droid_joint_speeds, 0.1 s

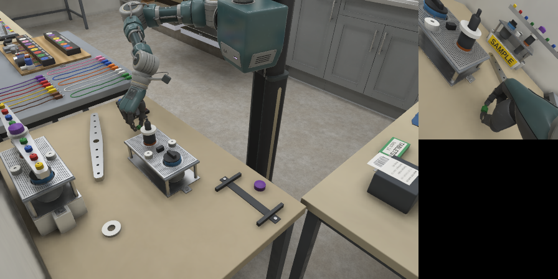R joints 85 38 -103 119 46 -59 64, 481 12 834, -1 -1 -100, 86 51 -2, 7, tips 15 30 124, 16 60 126, 7 45 63, -10 42 56, -22 41 51. Torso joints 627. Base. Camera 666 937 1458, -36 -71 -60, -89 46 -1

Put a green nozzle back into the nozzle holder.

[0.17, 0.34, -0.17, -0.22, 0.71, 0.74, -1.36, 1.00, 0.000, 0.000, 0.000, 0.000, 0.000, 0.000, 0.000, 0.000, 0.000, 0.000, 0.000, 0.000, 0.000, 0.000, 0.000, 0.000, 0.000, 0.000, 0.00]
